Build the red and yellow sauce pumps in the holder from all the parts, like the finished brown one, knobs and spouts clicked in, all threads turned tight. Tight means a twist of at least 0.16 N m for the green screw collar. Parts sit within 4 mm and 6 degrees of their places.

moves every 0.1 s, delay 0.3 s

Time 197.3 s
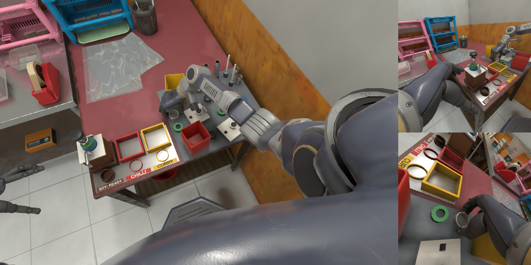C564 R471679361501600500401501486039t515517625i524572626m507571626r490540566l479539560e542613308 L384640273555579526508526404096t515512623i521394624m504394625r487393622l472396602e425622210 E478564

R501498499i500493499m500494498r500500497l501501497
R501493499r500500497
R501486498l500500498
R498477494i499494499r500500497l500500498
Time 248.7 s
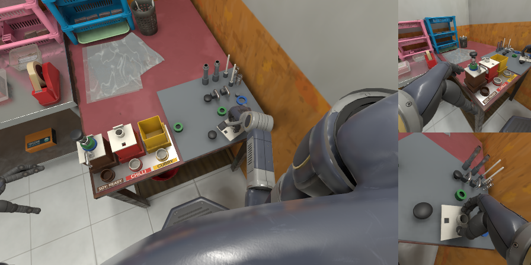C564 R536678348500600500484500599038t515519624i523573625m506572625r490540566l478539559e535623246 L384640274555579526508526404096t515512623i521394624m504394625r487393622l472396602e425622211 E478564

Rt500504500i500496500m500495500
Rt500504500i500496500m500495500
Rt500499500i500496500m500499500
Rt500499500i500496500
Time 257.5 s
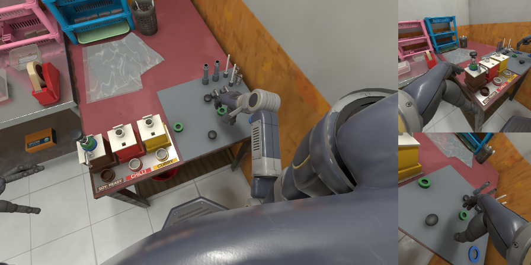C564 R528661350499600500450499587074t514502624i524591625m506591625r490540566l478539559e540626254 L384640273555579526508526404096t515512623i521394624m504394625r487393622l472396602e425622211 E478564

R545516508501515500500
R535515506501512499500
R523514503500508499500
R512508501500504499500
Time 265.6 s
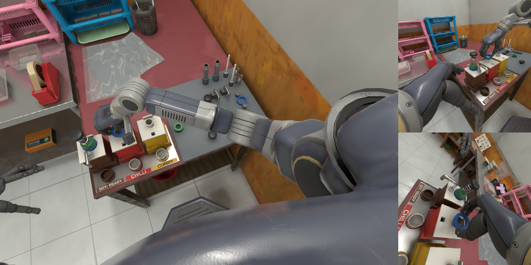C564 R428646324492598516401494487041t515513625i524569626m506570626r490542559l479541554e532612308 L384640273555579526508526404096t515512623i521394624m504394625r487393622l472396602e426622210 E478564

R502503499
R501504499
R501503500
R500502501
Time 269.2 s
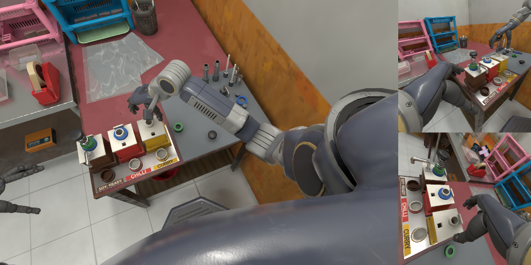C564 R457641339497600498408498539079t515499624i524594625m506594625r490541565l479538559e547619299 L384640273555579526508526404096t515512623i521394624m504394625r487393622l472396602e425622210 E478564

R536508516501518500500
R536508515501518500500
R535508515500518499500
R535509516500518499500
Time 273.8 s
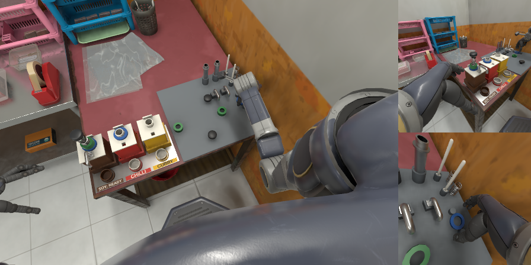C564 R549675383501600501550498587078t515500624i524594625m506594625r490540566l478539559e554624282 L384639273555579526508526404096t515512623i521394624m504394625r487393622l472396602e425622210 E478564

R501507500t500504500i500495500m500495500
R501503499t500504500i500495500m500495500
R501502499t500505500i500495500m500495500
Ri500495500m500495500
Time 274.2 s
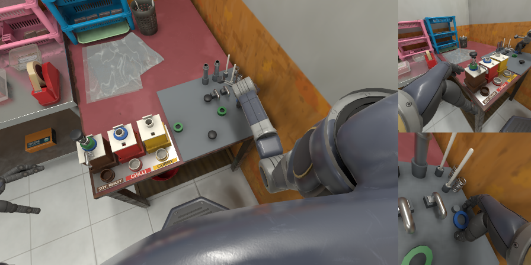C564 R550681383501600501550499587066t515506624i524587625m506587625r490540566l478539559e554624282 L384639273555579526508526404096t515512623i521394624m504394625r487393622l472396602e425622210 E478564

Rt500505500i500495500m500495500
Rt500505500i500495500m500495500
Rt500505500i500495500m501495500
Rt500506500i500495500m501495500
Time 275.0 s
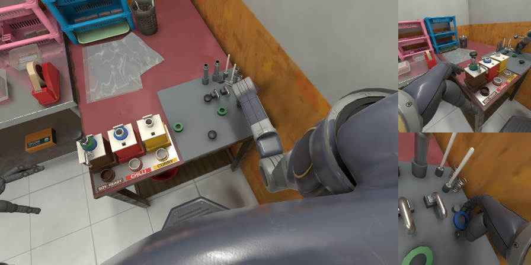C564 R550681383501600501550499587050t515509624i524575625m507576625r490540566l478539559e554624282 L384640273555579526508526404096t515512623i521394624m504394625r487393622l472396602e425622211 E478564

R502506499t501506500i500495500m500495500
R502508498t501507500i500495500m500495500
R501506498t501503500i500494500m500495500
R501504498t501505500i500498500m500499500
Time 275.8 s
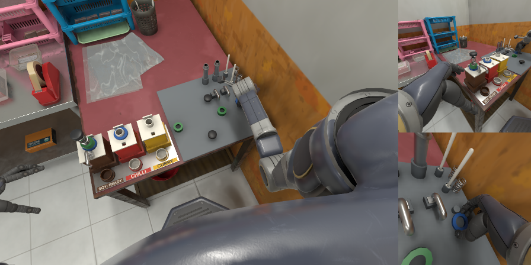C564 R550681384501600502550498587042t514510624i524567626m506567626r490540566l478539559e554624283 L384640274555579526508526404096t515512623i521394624m504394625r487393622l472396602e425622211 E478564

R501492498t500510499r500500497l501500498
R501485499t500507499l500500498
R499477498500499500500r500501497
R496470497500497500500r500501498l500501499
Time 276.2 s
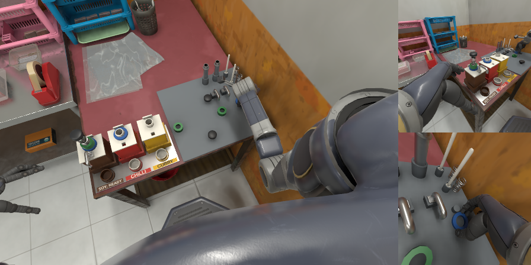C564 R550681383501600501550499587041t515512625i524568626m507568626r490540563l479539556e554624282 L384639273555579526508526404096t515512623i521394624m504394625r487393622l472396602e425622210 E478564

R490470494500493500500m500497499l500501499e503500496
R484474491500489499500t500509500r500501499
R478477488500485499500m500496499
R474480486500483499500m500497499
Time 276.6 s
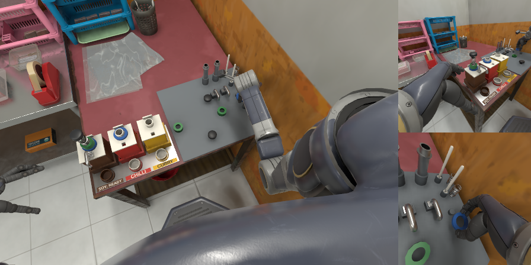C564 R548670382501600502547498588041t515511624i524568626m507568626r490541560l479540554e553624281 L384639273555579526508526404096t515512623i521394624m504394625r487393622l472396602e425622210 E478564

R473484486500482499500i500496499
R472489486500482499500t500508499
R473492486500482499500
R474493486500482499500
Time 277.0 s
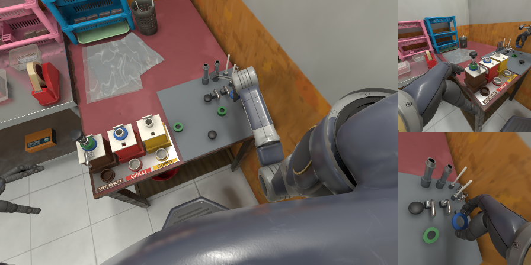C564 R538660377502600502525497597041t514511625i524568626m507568626r490542559l478540554e553625277 L384640273555579526508526404096t515512623i521394624m504394625r487393622l472396602e425622210 E478564

R473493486500482499500
R473492485500481499500
R473492485501481499500
R473493485501482499500
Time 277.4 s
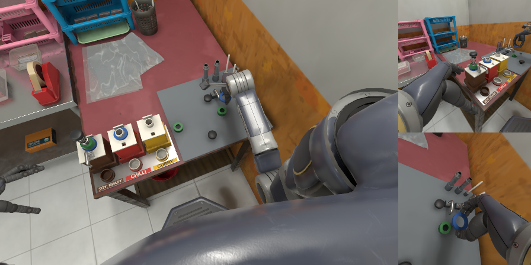C564 R525657371504600503497497600041t514511624i524568626m507568626r490542559l478540554e551626272 L384640273555579526508526404096t515512623i521394624m504394625r487393622l472396602e425622210 E478564

R474493486501482499500
R474493486500482499500
R474492485500482499500
R474492485501482499500
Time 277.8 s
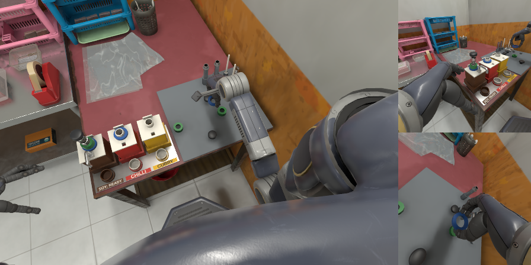C564 R513653364505600505468496595041t514511624i524568626m507568626r490542559l478540554e550626270 L384640273555579526508526404096t515512623i521394624m504394625r487393622l472396602e425622210 E478564

R474492486501482500500
R474492486501482500500t502508500r500500501
R474493486501482499500
R474493486501482499500e506498513
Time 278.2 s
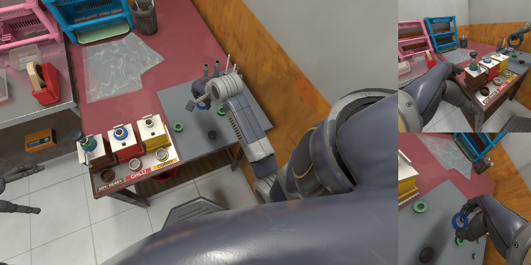C564 R501650358506600508443497582041t514511624i524568626m507568626r490542559l478540554e550626270 L384640273555579526508526404096t515512623i521394624m504394625r487393622l472396602e425622210 E478564

R474492485501482500500e506497514
R475492485501482500500e505497515
R474492485502482500500e504497517
R474493486502482500500
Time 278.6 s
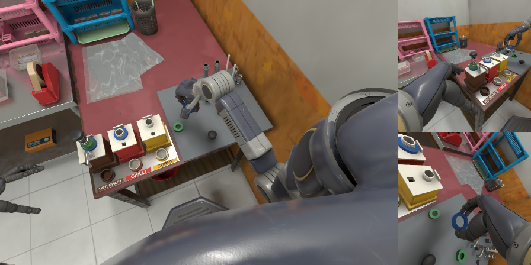C564 R489647352505599511422496563041t515511625i524568626m507568625r490542560l478540554e551626274 L384640273555579526508526404096t515512623i521394624m504394625r487393622l472396602e425622210 E478564

R474493486501482500500
R474492485501482501500
R475492485501482501500
R475493486501482500500
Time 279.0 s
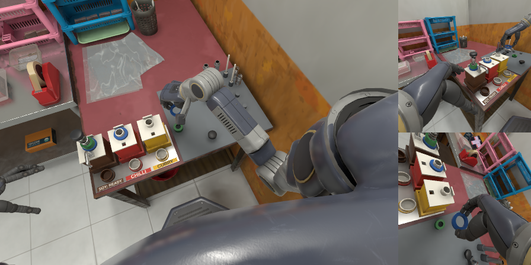C564 R476644346502599515408496539041t515511625i524568626m507568625r490542560l479540554e553624282 L384640273555579526508526404096t515512623i521394624m504394625r487393622l472396602e425622211 E478564

R474494486501482500500t499508499
R475496486501483501500
R478500488501485501500t500509499r500500499
R483503490501488501500i499495499m499496499
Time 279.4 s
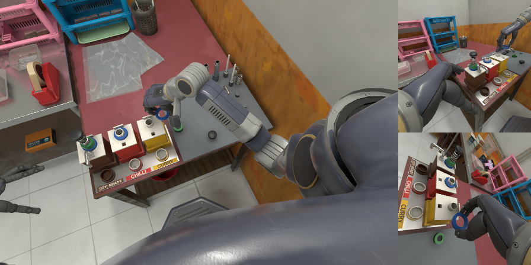C564 R463641339497599516400496508041t515511625i524568626m507568625r490542560l479540554e552620295 L384640273555579526508526404096t515512623i521394624m504394625r487393622l472396602e425622210 E478564

R491502494501493501500
Rt501508500i499496499m500497499
hold
hold
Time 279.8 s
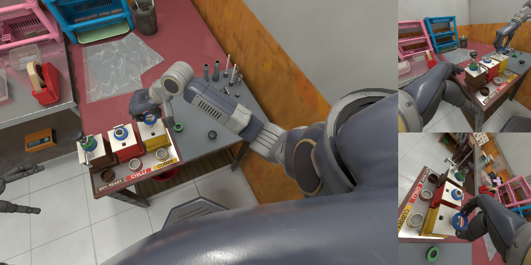C564 R455641335494598517401495490041t514511624i524568626m506568626r490541559l479540554e549618300 L384640273555579526508526404096t515512623i521394624m504394625r487393622l472396602e425622210 E478564

hold
hold
R502500500
hold
hold
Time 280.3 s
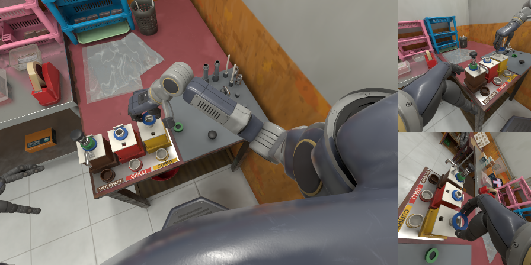C564 R454641335493598517401495489041t514511624i524568626m507568625r490541559l479540554e549618301 L384640273555579526508526404096t515512623i521394624m504394625r487393622l472396602e425622210 E478564

hold
R499507498500498500500
R497514497500497500500
R498511498
R500504499
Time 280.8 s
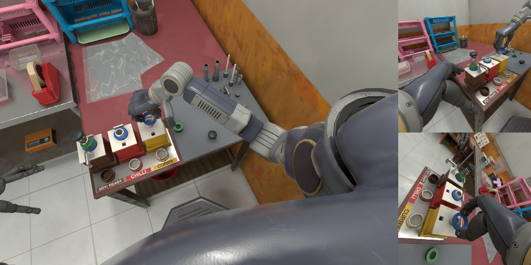C564 R455642335493598517401495489041t514511624i524568626m507568625r490541559l479540554e549618300 L384640273555579526508526404096t515512623i521394624m504394625r487393622l472396602e425622210 E478564

hold
hold
hold
R499500500499499500500
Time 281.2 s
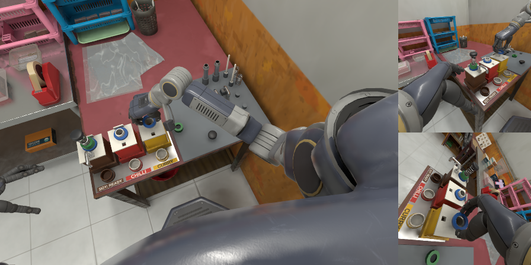C564 R454646335493598517401495487041t514511624i524568626m507568625r490541559l479540554e549618300 L384640273555579526508526404096t515512623i521394624m504394625r487393622l472396602e425622210 E478564

R498500500
R499501500499500500500
R501503500
R501504500
R501504500
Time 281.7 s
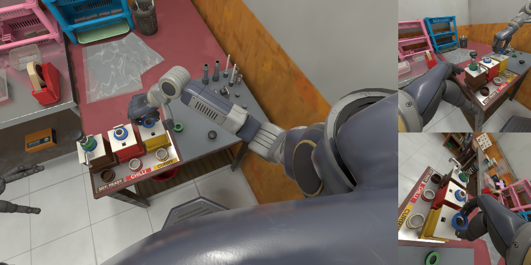C564 R453646335493599515401495486041t514511624i524568626m507568625r490541559l479540554e548618301 L384640273555579526508526404096t515512623i521394624m504394625r487393622l472396602e425622210 E478564

R501502501
R500501503
R499503504496500499500
R500505503491500497500
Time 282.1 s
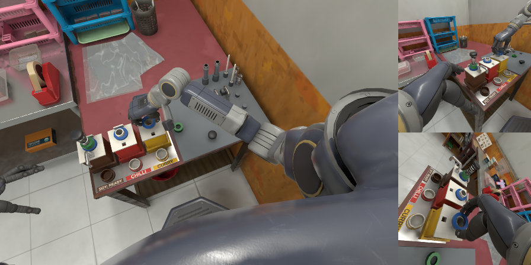C564 R453648335493599515401495486041t514511624i524568626m507568625r490541559l479540554e548618300 L384640273555579526508526404096t515512623i521394624m504394625r487393622l472396602e425622210 E478564

R500507502490500496500
R500508501490500496500
R501507500494500498500
R501505500
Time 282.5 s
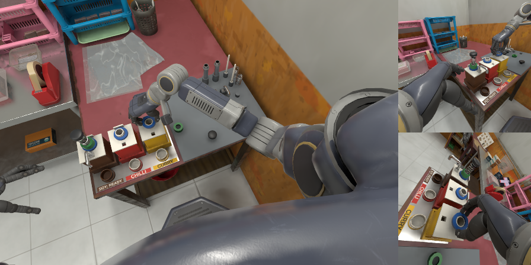C564 R452650336496600506401497487041t514511624i524568626m507568625r490541559l479540554e546616304 L384640273555579526508526404096t515512623i521394624m504394625r487393622l472396602e425622210 E478564

R501503499
R502501499
R502501499
hold
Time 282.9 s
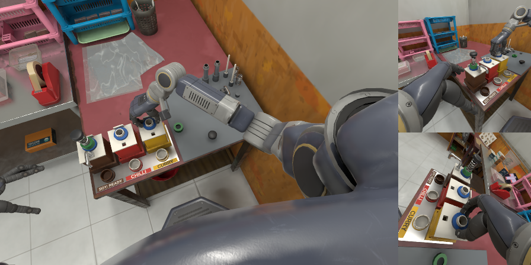C564 R452653336499600499401499487041t514511624i524568626m507568625r490541559l479540554e544614306 L384640273555579526508526404096t515512623i521394624m504394625r487393622l472396602e425622210 E478564

Rm500496499
Rt501509500i500495499
Rt501510499r500501499l500501499
hold
Rt501508499i499496499m500497499
Rt500502500i499499500m500499500r500499500l500499500
R501500499t500499500i500501500m500501500r500499501l500499501
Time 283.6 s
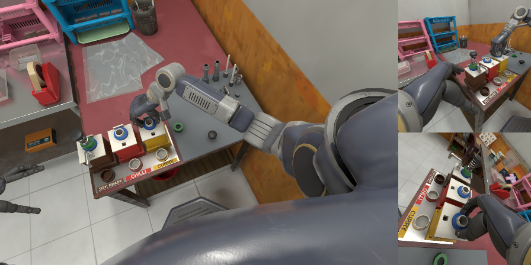C564 R452653336499600499401499487041t514512625i525568626m507568625r490542559l478541553e544614306 L384640273555579526508526404096t515512623i521394624m504394625r487393622l472396602e425622210 E478564

R501499499t500498500i500502500m500502500
R501498500t500497500i500504500m500504500
R501494500t500496500i500505500m500505500
R501490499t501493500i500515500m500515500r500500502l501499502
R502492499t501497500l501499504
Rt501501500
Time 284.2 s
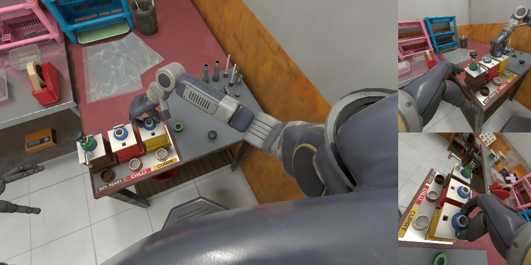C564 R452652336499600499401499487048t514508624i524572626m507571626r490541559l478540554e544614306 L384640273555579526508526404096t515512623i521394624m504394625r487393622l472396602e425622210 E478564

Rt500505500r500500502l500500504
Rl500500502
R501498500t500505500i499497500m500495500r500499504l500500502
R501490500t500506500i499491500e501495507
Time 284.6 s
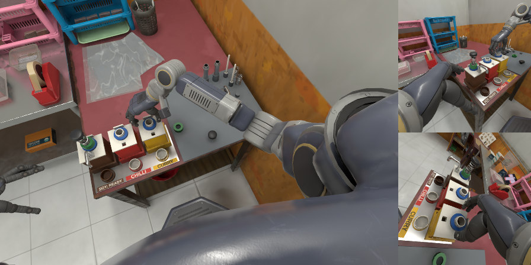C564 R452650336499600499401499487063t515506624i524585626m507585626r490541562l479539558e545614307 L384640273555579526508526404096t515512623i521394624m504394625r487393622l472396602e425622210 E478564

R503481501500501500500i500496500m500495500
R508480507500503500500t500505500i500495500m500495500
R513483515500506500500t500504500i500497500
R520490525500510500500t500504500
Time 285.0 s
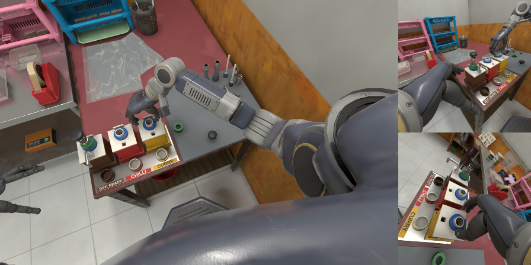C564 R452646337499600499401499487051t515513624i524578626m507580626r491540565l479539560e545613309 L384640273555579526508526404096t515512623i521394624m504394625r487393622l472396602e425622210 E478564

R526498534500514500500i500497499m500498499
R530503540500516500500t501507499i500496499m500496499r500500497l500500497
R532504542500517500500t500501500i500500499m500499500r500500501l501500500
R533504542500518500500i500501500m500501500
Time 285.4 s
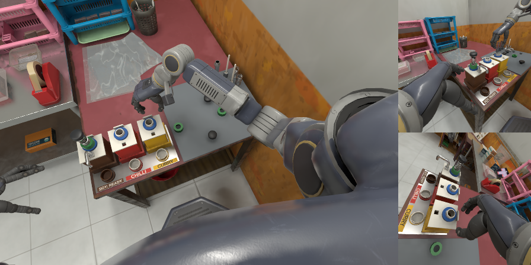C564 R459641345499600499400499499044t515517624i524576626m507576626r490540566l479539560e547612310 L384640273555579526508526404096t515512623i521394624m504394625r487393622l472396602e426622210 E478564

R533504543500518500500l500500502
R533504543501517499500e509495506
R533504543501517499500e509493508
R533504542500517500500
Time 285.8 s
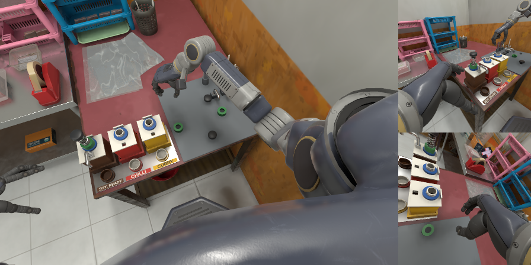C564 R474644367499600499404499529041t515519624i524575625m507575625r491540566l479539560e553612309 L384640273555579526508526404096t515512623i521394624m504394625r487393622l472396602e425622210 E478564

R533503542500518500500
R533504542501518500500
R532504542501517500500
R531504540501517499500
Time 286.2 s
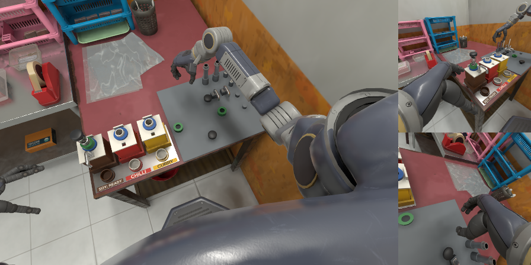C564 R487645384499600499414500551042t515518624i524575625m507576625r491540566l479539560e555610311 L384640273555579526508526404096t515512623i521394624m504394625r487393622l472396602e425622210 E478564

R528504537501516499500
R522505529500512500500
R516505520500508500500
R509503510501505500500
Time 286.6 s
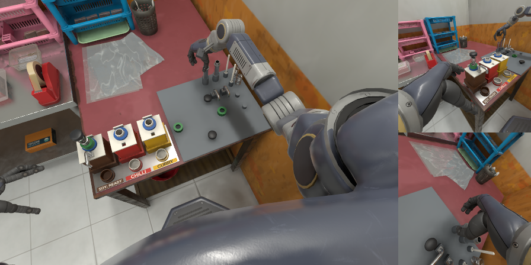C564 R501648403499600500430500572042t515518624i524575625m507576625r491540566l479539560e556605316 L384640273555579526508526404096t515512623i521394624m504394625r487393622l472396602e425622210 E478564

R503501503
hold
hold
hold
